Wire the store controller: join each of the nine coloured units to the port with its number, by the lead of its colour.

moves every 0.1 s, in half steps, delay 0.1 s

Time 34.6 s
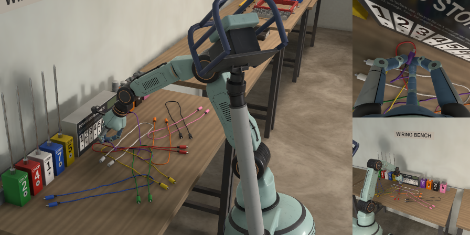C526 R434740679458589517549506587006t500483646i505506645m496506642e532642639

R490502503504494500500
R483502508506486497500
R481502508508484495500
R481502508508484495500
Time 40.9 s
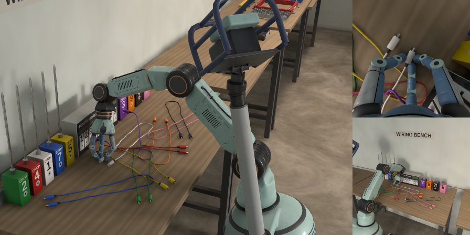C526 R433749659496592460407511535012t500480646i511506647m493506642e510661650

Rt500501500i497498498m495502503
Rt500505498i493496495m499500501
Rt500509497i489494493m503498499
hold
hold
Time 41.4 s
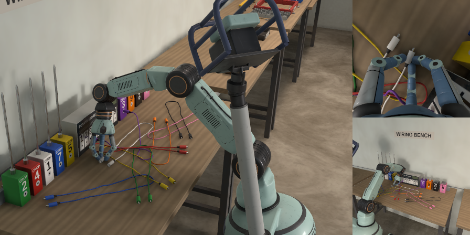C526 R433749659496592460407512535009t500480645i508505645m493505642e510661650

hold
Rt500516493i483490488m511492493
R500510496t500526486i472483475m522486482
R500500498t500531481i467481467m527483475
R498478498
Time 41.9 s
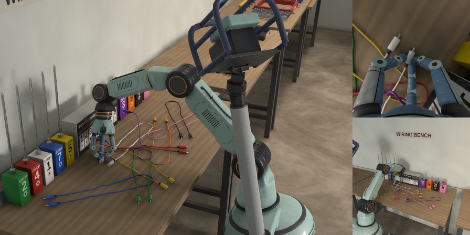C526 R433749659497592460407513535006t500482645i505504644m495505641e510662650

R497452494i469480468
R494438479502498504500t500524485i473483475m522485482
R488436461507504505500t500520489i477485481m517487487
R480450442518530498500
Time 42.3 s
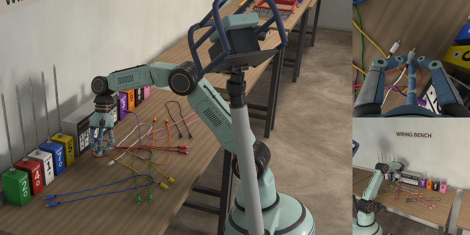C526 R432738656495592461407510535006t500483645i505505644m495506641e512658648

R475464428527558489500m518487486
R474478424527570489500
R475486428525576493500t500522488i476484478m520486484
R473492434520578502500i476484479m519487485
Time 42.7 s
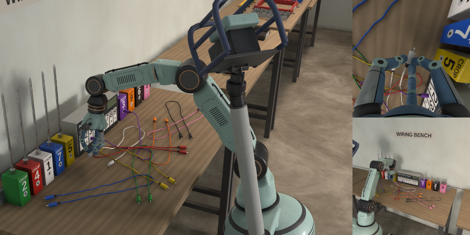C526 R427732641489598483431505572006t500482645i505505644m495506642e517651638

R473496434515578511500t500524486i474483476m521485482
R473500436510576515500t500527484i471481472m524484479
R471504437506574519500t500529481i468480467m527482474
R467510437501574526500t500526484i471482472m524484479
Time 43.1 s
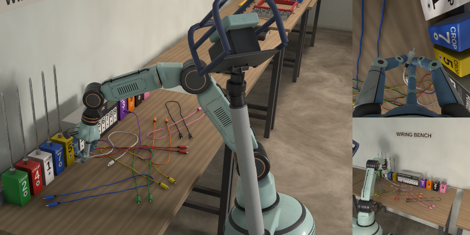C526 R420731627477597503482493598005t500483645i505505644m495506641e519649630

R464516439495572529500t500529481i469480467m526482474
R458524448489566529500
R457530458487558529500
R466530477490540519500m526482475
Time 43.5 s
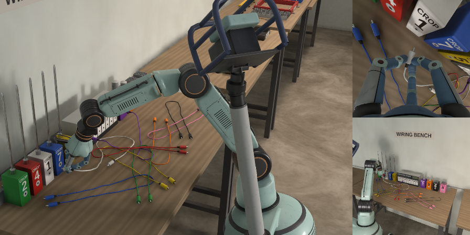C526 R411735615462591515534499594005t500483645i505505644m495505641e517650623

R475524493493522511500
R486514501t500524486i473483475m522485482
Rt500520489i477485480m518487486
hold
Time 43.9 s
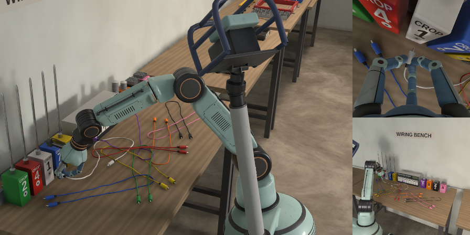C526 R407739613458589517547506588005t500483645i505505644m495506642e513653621

R500500500
R498502500
R486506505499496494500
R477508510499492488500
R477506508
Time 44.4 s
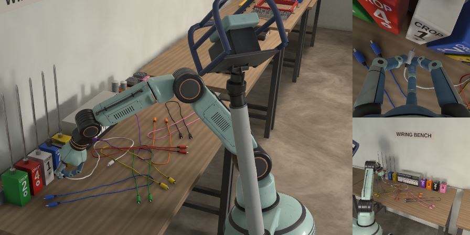C526 R405740614459590516546505589006t500482645i505505644m495506642e511654621

R484502506
R488500505
R489500507
R489500507
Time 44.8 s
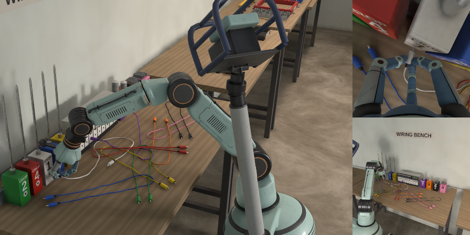C526 R402741615462591515544504590006t500482645i505505644m495506642e507658621

R489500507
R487502507t500524486i474484476m521485481
R483502508t500527484i471482472m524483478
R483502510t500529482i469480468m527482474
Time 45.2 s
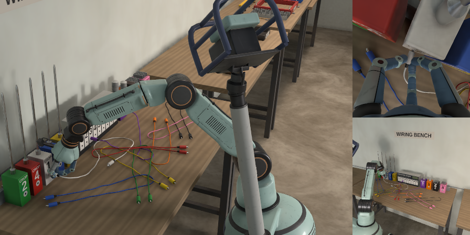C526 R400740616462591515544504590006t500482645i505505644m495506642e506659621

R483502510t500529481
hold
R485504510
hold
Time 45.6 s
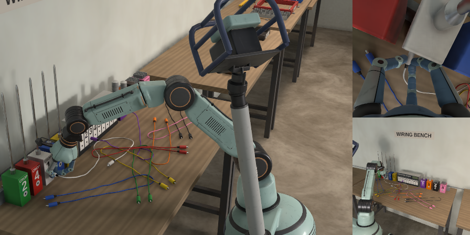C526 R399740616463592514543504590005t500483645i504505644m494506642e505661621

hold
R494502505502502500500t500516492i483489486m515490489
R502502500t500501500i499500500m501500500
R502500500t500498500i501501500m498501500
R504498500t500500499m499500500
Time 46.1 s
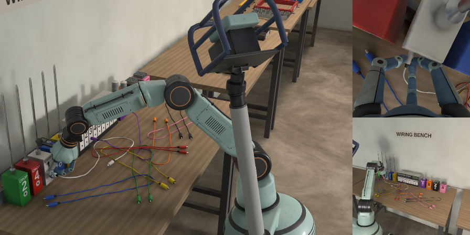C526 R399740616463591515544503590008t500481646i506505645m494506642e505660621

R508486497t500499499i501501499m498501500
R518470496500498498500t500501499i499500499m501500500
R539460504501480492500t500497500i505503500m496503501
R556458516503462486500t500499501i510505501m492503502
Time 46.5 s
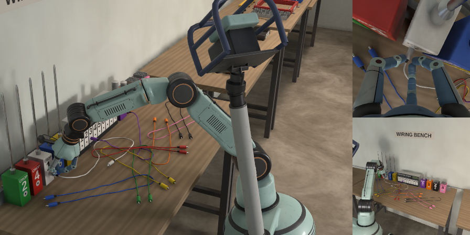C526 R404735616464592514538501592011t500480645i507506644m492507642e510656622

R566466535502444480500t500498501i511505501m490504503
R567478549502430476500t500499501i509503502m492503503
R562488558498426478500t500499501m495502503
R558494558492426483500i503501501m497501502
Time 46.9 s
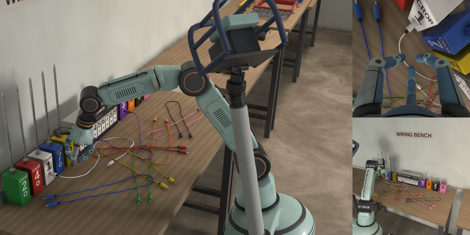C526 R417729624474596502498497600026t500478646i518511646m483511645e517650627

R556500561489424489500
R553504561485424495500m499500500
R553510563482426502500
R555514567479430508500
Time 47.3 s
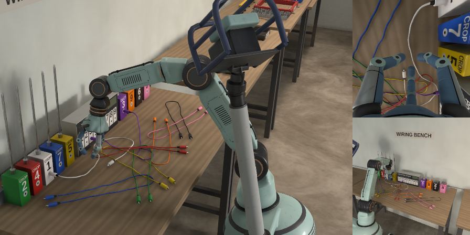C526 R431730639485596478439509579029t500477647i520511646m481511647e523647636

R555524569476434517500
R551532565476442519500
R535536547483464510500
R521536526490486501500
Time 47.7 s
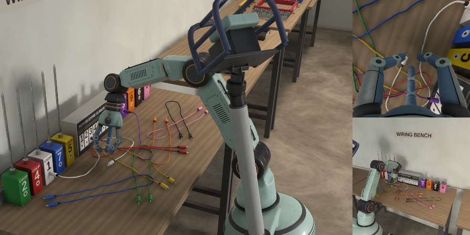C526 R441735651487590458413511549030t500477647i520512646m480511647e524648643

R509522509
R502508502
hold
hold
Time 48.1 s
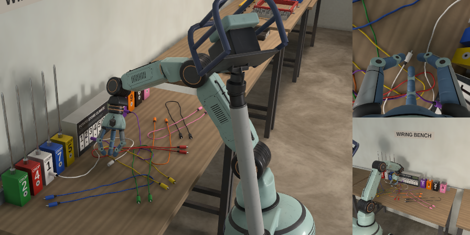C526 R443739652489588455412512545030t500477647i520512646m480511647e522650646

R500512502500504500500
R500524504500508500500
R500528502500508500500
R500524500
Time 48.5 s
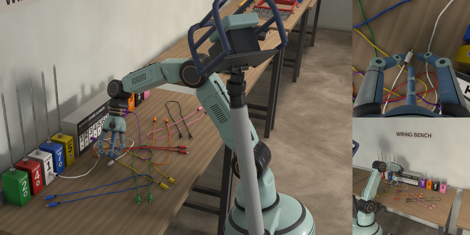C526 R442743653487588455414512549030t500477647i520512647m480511647e521650646

R500520500
R500516500t500505500i496497500m504497500
R500516500
R500516500t500505500m504498500
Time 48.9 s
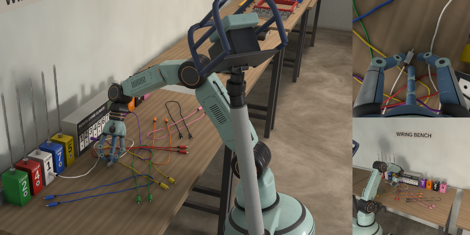C526 R442746653487588455414512550025t500479647i518510647m483510646e521651647

R500514500t500505500i496498500m502499501
R500514498t500499500i496498500m501499502
R500516498t500499500i496498500m500499502
R498520498i495498500m500498502
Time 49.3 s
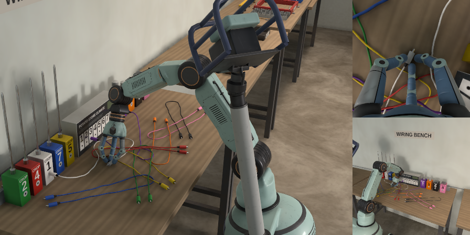C526 R443748653487589456414512550015t500481647i514508647m491507644e520651647

R500518496i495498500m494501503
R499518494i495497500
Ri495497500
Ri495497500
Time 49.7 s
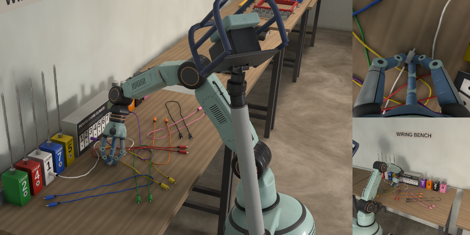C526 R443748654487589456414512550010t500479647i509506647m495505643e520652647

Rt500504498i496497497m497500502
Rt500508497i492495494m501497500
R500518496t500514494i486491490m507494496
Rt500523489i475485480m518488487
Rt500533480i465479465m528482473
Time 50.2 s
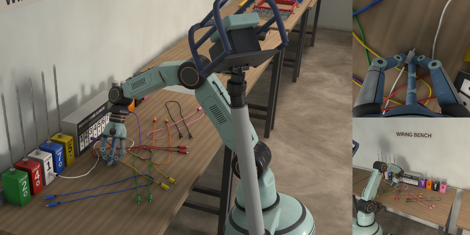C526 R443749653487589456414512550007t500480646i507505646m496505643e520652647

R498510496t500534479i464479463m528481472
R498500496
R498478498
R498452498
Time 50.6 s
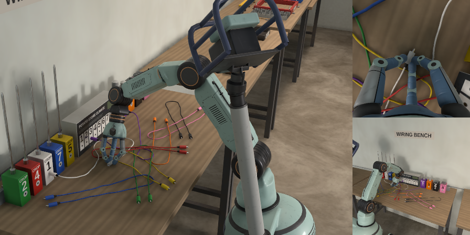C526 R443748653487589455414513550005t500482646i506504646m497505642e520652647

R498436502504504504500t500527484i469481471m523484479
R496436504511514505500t500523487i473483477m519486484
R493446509518540498500
R487462511523566492500
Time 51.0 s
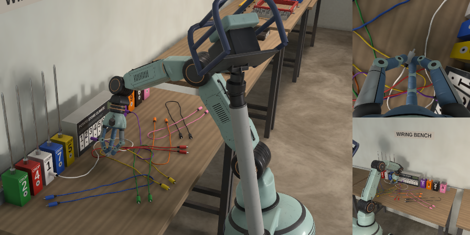C526 R442735654482591462419508558005t500482646i507505646m497505642e528645642

R482478516521578492500t500525486i471482475m521485482
R478492518518580496500t500528483i469481470m524483478
R476504519512580501500t500530480i466479465m526482473
R475512515507578505500t500532479i465479463m527481471
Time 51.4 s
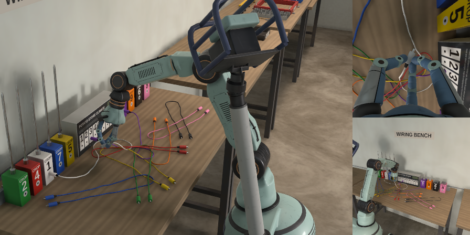C526 R438731658473595487458501591005t500482646i507505646m497505642e532642638

R475518513503576512500m527481472
R475522513500574516500t500531480
R477524510496566519500
R479524510494558519500
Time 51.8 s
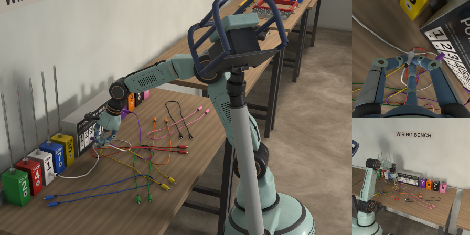C526 R431735662463593509520498598005t500483646i506505646m497505642e532642636

R483520508495542513500
R488516505497524508500
R492508503498510504500t500529482i467480467m525482475
Rt500524486i472483475m520485482
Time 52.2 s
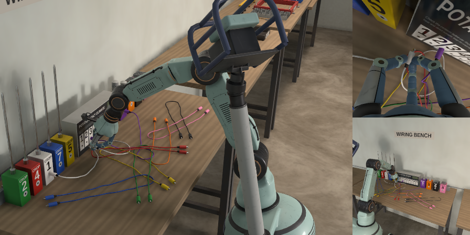C526 R428739663459590516544504590005t500483646i506505646m497505642e530643636

R500500500t500523488i473483477m519486484
hold
R498500502
R485504508504492500500t500523487
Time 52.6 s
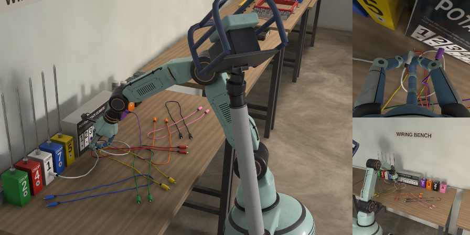C526 R428739664459590517545504589006t500482646i507505646m497505642e529643636

R471508513508484499500
R475506513506488499500
R485502508
R488500505
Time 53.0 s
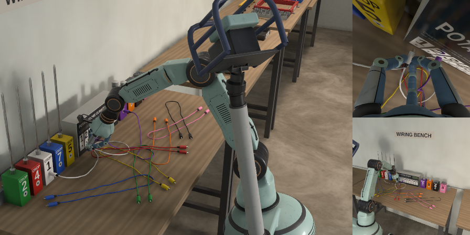C526 R423740666458589517539501592006t500482646i507505646m497505642e526645637

R488500505
R488500505
R486500505
R485502508t500526484i470482472m522484479
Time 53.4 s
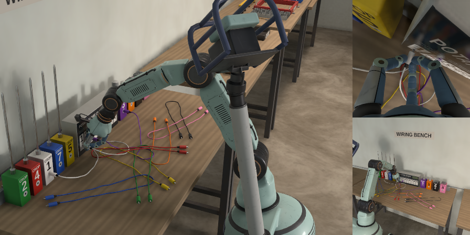C526 R421740667458589517538501592005t500482646i507505646m497505642e524647638

R485502510t500529482i467480468m525482476
R481502510t500532479i465479463m528481471
R483502510
R483502510
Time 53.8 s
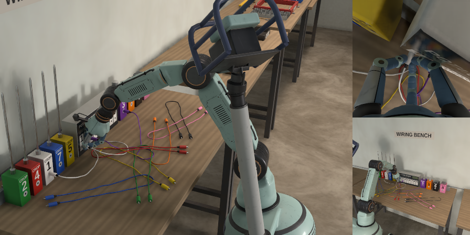C526 R419740667458589517538501592005t500482646i505504646m496505642e522648638

hold
hold
R494502505t500517492i480488485m516489488
R502502500t500500501i500500501m501500500
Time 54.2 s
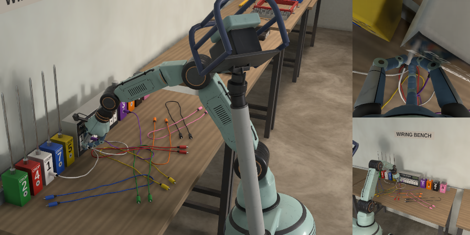C526 R419740667458589517538501592005t500482646i505504646m496505642e522648638

R504502500t500498500i501501500m498501500
R504498498t500500499i499500499m499500500
R508486497t500499499i500501499m498500500
R513470491t500502499i498499499m500499500
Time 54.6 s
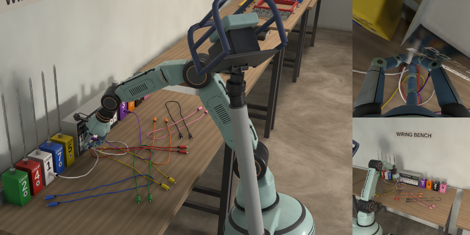C526 R420740667458589517538501592010t500480646i508506647m495506643e523647638

R517460466500492502500t500494500i511506499m491504501
R512460438498484502500t500497500m489505502
R495466410496474500500i511505500m489505503
R477478394496466498500m492503503
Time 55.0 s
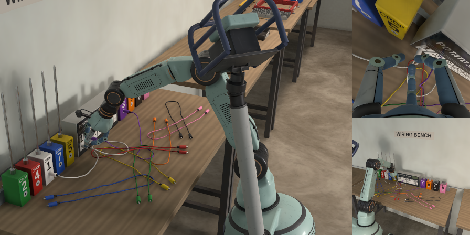C526 R422731657455588513530502595023t500476646i516510646m487509644e529643635

R465490391494462499500
R459496392494462499500m497501501
R457502390494460499500
R455506390494460499500
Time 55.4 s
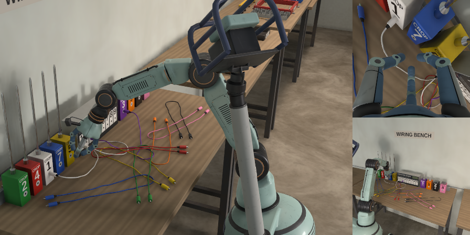C526 R414729629456589495499505600030t500477646i519511646m481511647e524645631

R453510390492460501500
R451516392492462501500
R452524400492466501500
R456532408494470501500
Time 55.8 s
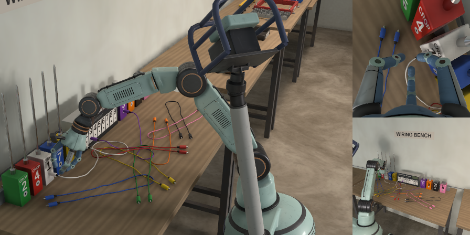C526 R405732608459589480474509596030t500477646i519511646m480512647e516651628

R469534437496478500500
R482532466496488500500
R493520487
hold
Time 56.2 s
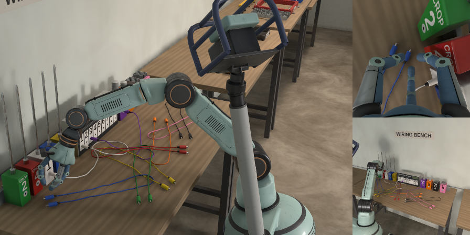C526 R399739596463589472461512591030t500477646i519511646m480512647e506659623

hold
hold
R500512502500498498500
R500524500500496498500
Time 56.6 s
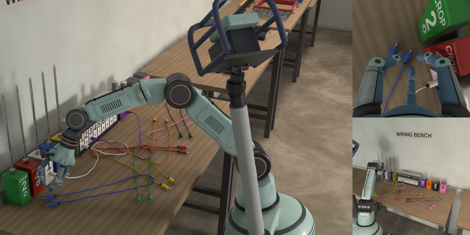C526 R399739595462588472461512591030t500477646i519511646m480512647e506659623

R500528500
R502526500
R500520500
R498516500t500504500i496498500m505497500
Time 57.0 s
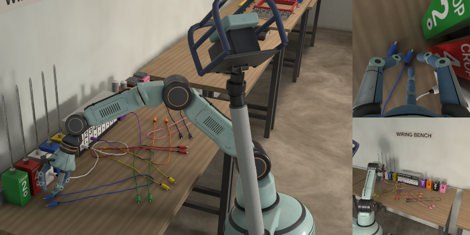C526 R399745595463589471460513591030t500477646i519511646m480512647e504661623

R500516500
R500516500i496498500
R500514500t500504501i496498500m503498501
R500514498t500504500i496498500m501499501
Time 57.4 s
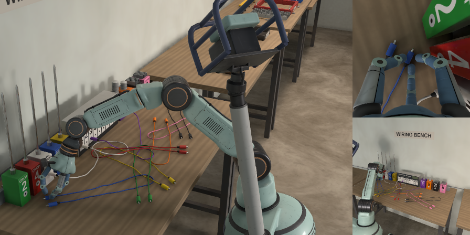C526 R399747596463589472460512591019t500480646i516509647m489507645e503662623

R500514498t500499500i496497500m500499502
R498518498500500500500i496497500m498500502
R498518500i496497500m495501502
R498518498i495498500
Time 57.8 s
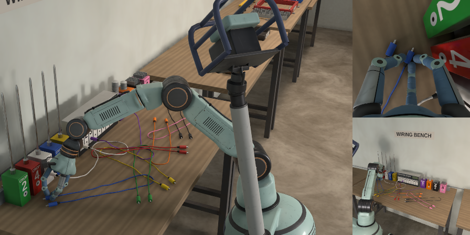C526 R399749596463588472459512591012t500478647i512506647m495505643e503662623

R498516498i495498500
Rt500501500i495497500
Ri495497499
Rt500504498i496498497m496501502
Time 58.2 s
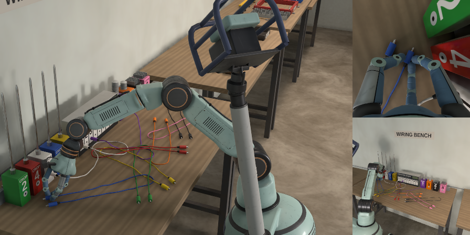C526 R399749596463588471460512591010t500478647i508504647m494504643e503662623

Rt500509496i489494493m503498499
Rt500520490i477487482m514491490
Rt500530483i467482469m525485478
R500508498t500532481i464480464m528483473
R500496498
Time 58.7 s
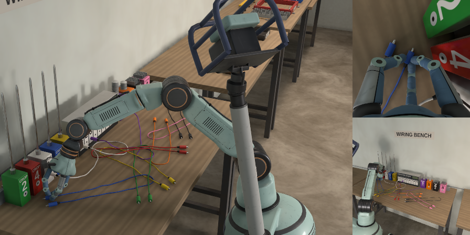C526 R399749595463588471460512591005t500481645i506503645m497504641e503662623

R500474500
R502452504t500528484i467481468m524484477
R515446529500504502500t500522488i472484476m519487484
R530450557502510502500t500521489i474485478m518487486
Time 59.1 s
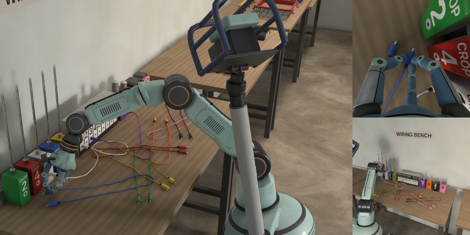C526 R400742596463588472460512591005t500481645i506504646m497504642e505661624

R545460586502516500500m518487485
R557472607502520498500
R560480616502524496500t500523487i472483475m520486483
R558486615502524496500t500526485i469482471m523485479
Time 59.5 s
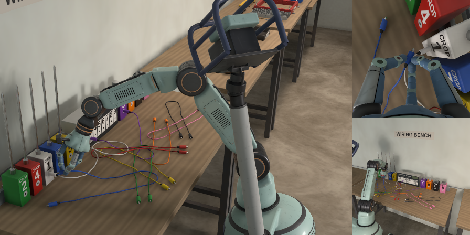C526 R410734617459589478472511595005t500481645i506504646m496504642e516651630

R558492617502526498500t500528482i466480466m526483475
R560494616502528498500t500530481i465480464m527482473
R558496617504528498500
R556498617504530498500
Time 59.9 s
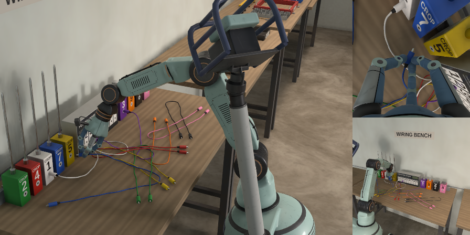C526 R425732647457589488495511599005t500482645i506504646m497504642e530642636

R556500617504530500500
R554502619504530500500
R552504619506532499500
R550508619506532499500
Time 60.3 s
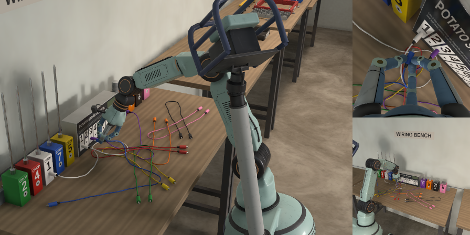C526 R436732673455589501518508598005t500482645i506504646m497504642e537640638

R551510621506530499500
R545514620506528499500
R536520615504526500500
R523522604504524500500
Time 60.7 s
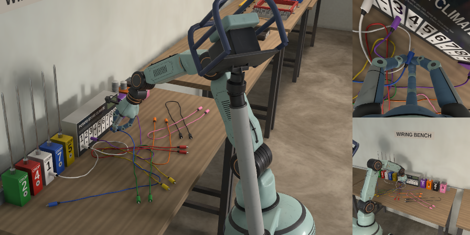C526 R446734696456589511536506593005t500482645i506504646m497504642e537640642

R508524576504516498500
R494522543
R494514519502502500500t500527483i467481467m525483476
Rt500522488i473484476m519486484
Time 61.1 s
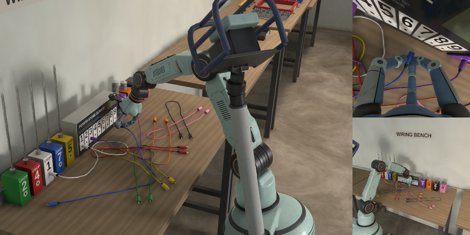C526 R447739711458589516544504589005t500482645i506504646m497504642e533644648

Rt500521489i474484477m518487485
hold
R496500502
R483502510504494500500
